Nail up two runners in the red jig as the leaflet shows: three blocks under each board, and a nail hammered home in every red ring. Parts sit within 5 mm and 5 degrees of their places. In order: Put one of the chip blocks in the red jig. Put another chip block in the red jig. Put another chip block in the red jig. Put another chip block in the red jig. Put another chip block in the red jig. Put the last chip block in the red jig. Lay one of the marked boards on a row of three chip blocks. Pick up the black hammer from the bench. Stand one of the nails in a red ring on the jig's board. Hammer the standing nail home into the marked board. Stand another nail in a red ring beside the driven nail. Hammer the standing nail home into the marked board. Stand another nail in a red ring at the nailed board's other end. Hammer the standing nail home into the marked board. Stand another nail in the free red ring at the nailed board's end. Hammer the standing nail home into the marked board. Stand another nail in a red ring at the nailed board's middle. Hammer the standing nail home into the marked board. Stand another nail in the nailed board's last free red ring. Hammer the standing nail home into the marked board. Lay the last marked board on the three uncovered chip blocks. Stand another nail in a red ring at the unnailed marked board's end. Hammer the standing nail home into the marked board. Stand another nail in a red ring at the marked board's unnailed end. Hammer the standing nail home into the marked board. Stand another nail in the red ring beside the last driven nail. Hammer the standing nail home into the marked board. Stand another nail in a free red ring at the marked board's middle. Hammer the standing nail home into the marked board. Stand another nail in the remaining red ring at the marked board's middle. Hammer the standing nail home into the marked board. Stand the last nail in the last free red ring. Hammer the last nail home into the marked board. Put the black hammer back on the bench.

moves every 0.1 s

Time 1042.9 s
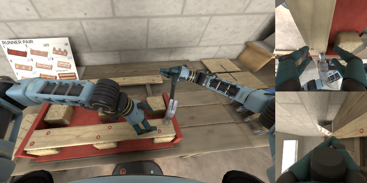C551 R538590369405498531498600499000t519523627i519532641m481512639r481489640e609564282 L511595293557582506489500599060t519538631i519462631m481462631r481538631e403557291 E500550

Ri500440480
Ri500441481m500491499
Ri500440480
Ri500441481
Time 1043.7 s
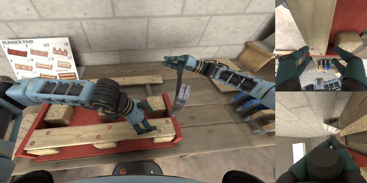C551 R539570367405491531487598489000t519523627i519532641m481518641r481489640e613556279 L511595293557582506489500599060t519538631i519462631m481462631r481538631e403556291 E500550

R489593508534503492500i500440480m500488498e465552525
R492601508530503490500i500441481
R497536502509502497500i500440480m500493498
R503430493476499507500i500441481m500496499
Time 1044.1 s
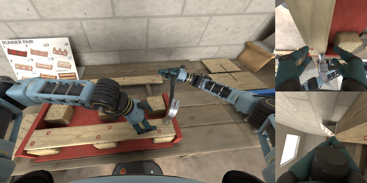C551 R536594369405487529492598518000t519523627i519532641m481507639r481489640e604570284 L511596293557582506489501599060t519538631i519462631m481462631r481538631e403556290 E500550

R506391487466498511500i500440480m500502500e534447477
R501469495491500502500i500441481m500504501e508485497
R494571504520502492500m500497500e473533518
R493600509527503489500i500441480m500497500
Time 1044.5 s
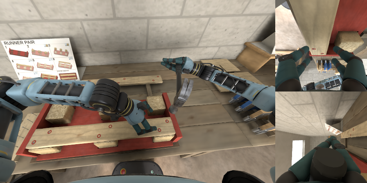C551 R537581370406487530489599506000t519523627i519532641m481511640r481489640e609564284 L511596293557582506489500599060t519538631i519462631m481462631r481538631e403557293 E500550

R496546505512501495500i500441481m500499500
R503442494482499505500i500441480
R506384486465497511500i500441481m500501500e536444476
R503449492486500504500i500441480m500499500e516476491
